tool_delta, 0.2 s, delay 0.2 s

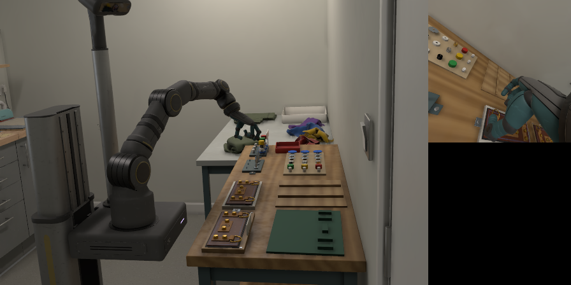R 101 394 1768, 0 100 0, 84 0 -55, 28, tips 13 11 91, 13 68 92, 6 36 62. Base. Camera 546, -1 22 98, 100 6 0

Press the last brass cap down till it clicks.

R504499499500501500500t500500500i500500500m500500500 B500500500
